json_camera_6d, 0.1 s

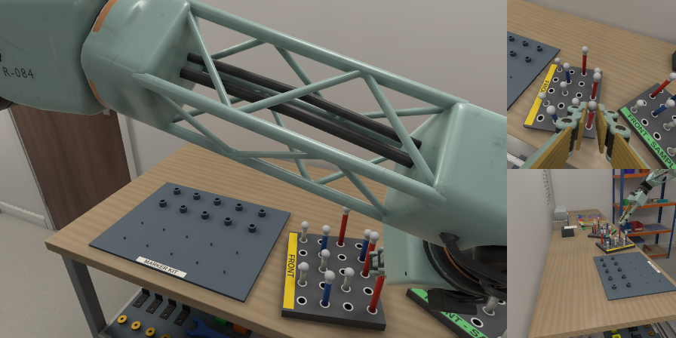R 222 159 518, 7 37 93, 99 7 -10, 16. Base. Camera 547, 1 -87 -48
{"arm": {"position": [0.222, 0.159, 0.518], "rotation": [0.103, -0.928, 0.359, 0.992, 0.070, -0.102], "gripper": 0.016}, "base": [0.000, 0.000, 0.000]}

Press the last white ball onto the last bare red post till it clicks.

{"arm": {"position": [0.223, 0.166, 0.522], "rotation": [0.111, -0.926, 0.360, 0.990, 0.072, -0.118], "gripper": 0.000}, "base": [0.000, 0.000, 0.000]}
